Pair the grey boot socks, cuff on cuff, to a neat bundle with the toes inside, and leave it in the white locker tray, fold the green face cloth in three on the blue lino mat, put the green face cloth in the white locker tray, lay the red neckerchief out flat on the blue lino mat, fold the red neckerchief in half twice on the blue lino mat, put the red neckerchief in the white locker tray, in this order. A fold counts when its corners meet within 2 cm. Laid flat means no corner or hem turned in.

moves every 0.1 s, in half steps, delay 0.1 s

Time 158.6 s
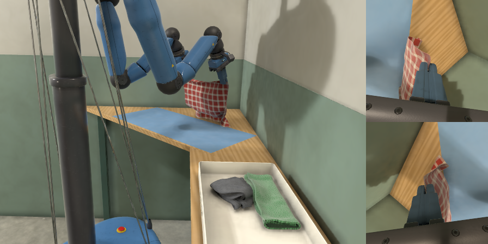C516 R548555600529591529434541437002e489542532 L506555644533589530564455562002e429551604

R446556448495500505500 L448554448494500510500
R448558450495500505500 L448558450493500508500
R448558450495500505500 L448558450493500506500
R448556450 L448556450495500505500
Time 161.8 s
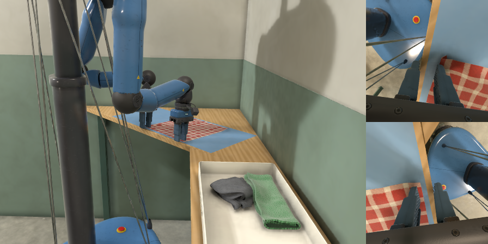C516 R500607553494600494428492431026e456551492 L458607597495600494571508570026e382544599

R510436510507500492500 L510436510508500492500
R508440508507500492500 L508440508507500492500
R505462505 L505464505
L502488502502500500500
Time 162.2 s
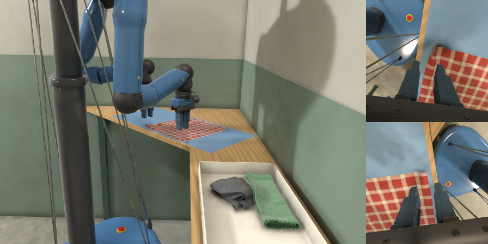C516 R502594556500600500428500430026e456551492 L460594599500600500572500570026e380543600

hold
hold
R521514528500500500497 L524514523500500500496
R538528553500500500493 L547528545500500500493
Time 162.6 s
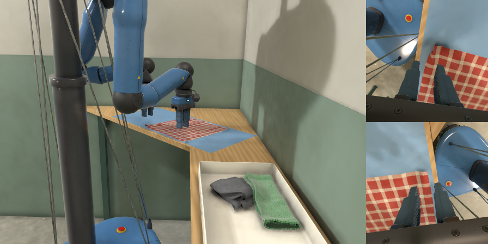C516 R503594556500600499428499430026e456551492 L461594600500600500572500570026e381543600

R546532562 L557532553
R545532558 L552534550
R529534539 L534534533
R512534516502500498500 L513532513
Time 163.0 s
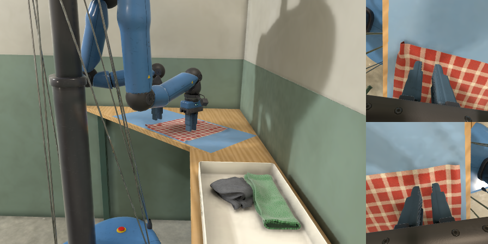C516 R512602569499600499428499430019e465552504 L472602610499600500572501570019e393548594

R501532504 L502532502
R498530498 L500530498
R500518498 L500518500
R500506498 L498506498
